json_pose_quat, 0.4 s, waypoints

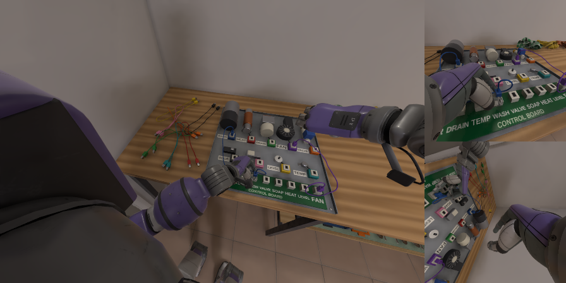R 473 -73 1122, 74 11 -67, -16 99 -1, 13, tips 15 27 124, 15 67 125, 6 44 74, -10 40 66. L 382 3 887, 20 -57 -80, -96 -26 -6, 6, tips 17 -33 124, 16 -64 125, 7 -45 63, -11 -43 55. Base. Head 28 52. Camera 96 35 1406, 54 29 -79, 47 -88 0
{"right": {"position": [0.473, -0.073, 1.122], "rotation": [0.407, -0.075, 0.910, 0.025], "gripper": 0.013, "thumb": [0.015, 0.027, 0.124], "index": [0.015, 0.067, 0.125], "middle": [0.006, 0.044, 0.074], "ring": [-0.010, 0.040, 0.066]}, "left": {"position": [0.382, 0.003, 0.887], "rotation": [0.171, 0.748, -0.582, 0.270], "gripper": 0.006, "thumb": [0.017, -0.033, 0.124], "index": [0.016, -0.064, 0.125], "middle": [0.007, -0.045, 0.063], "ring": [-0.011, -0.043, 0.055]}, "base": [0.000, 0.000, 0.000], "head": [0.487, 0.911]}

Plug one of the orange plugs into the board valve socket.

{"right": {"position": [0.472, -0.073, 1.122], "middle": [0.006, 0.043, 0.074]}, "left": {"position": [0.384, 0.003, 0.908], "rotation": [0.174, 0.742, -0.589, 0.268], "gripper": 0.008, "thumb": [0.016, -0.031, 0.124], "index": [0.015, -0.064, 0.125], "middle": [0.007, -0.045, 0.069], "ring": [-0.010, -0.041, 0.061]}}
